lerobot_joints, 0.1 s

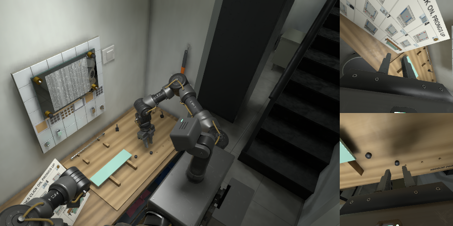R joints 101 37 -127 103 -65 16 -24, 448 -307 91, -26 2 -96, -4 -100 0, 32. L joints 129 39 -125 139 -58 -12 -132, 467 238 267, 41 -11 -91, 61 -70 36, 30. Torso joints 763. Base. Camera -57 506 1315, 31 -64 -70, -84 -54 12
{"right_j1.pos": 100.7, "right_j2.pos": 36.5, "right_j3.pos": -126.6, "right_j4.pos": 103.1, "right_j5.pos": -64.7, "right_j6.pos": 15.9, "right_j7.pos": -24.1, "right_grip.pos": 29, "left_j1.pos": 128.8, "left_j2.pos": 38.6, "left_j3.pos": -125.3, "left_j4.pos": 138.7, "left_j5.pos": -57.5, "left_j6.pos": -11.6, "left_j7.pos": -132.4, "left_grip.pos": 27, "t1.pos": 763.1, "forward.pos": 0.0, "left.pos": 0.0, "turn_left.pos": 0.0}

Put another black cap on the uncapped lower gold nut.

{"right_j1.pos": 97.4, "right_j2.pos": 36.8, "right_j3.pos": -124.5, "right_j4.pos": 100.8, "right_j5.pos": -66.9, "right_j6.pos": 16.3, "right_j7.pos": -26.2, "right_grip.pos": 29, "left_j1.pos": 128.9, "left_j2.pos": 38.6, "left_j3.pos": -125.3, "left_j4.pos": 138.7, "left_j5.pos": -57.5, "left_j6.pos": -11.6, "left_j7.pos": -132.3, "left_grip.pos": 27, "t1.pos": 763.1, "forward.pos": 0.0, "left.pos": 0.0, "turn_left.pos": 0.0}
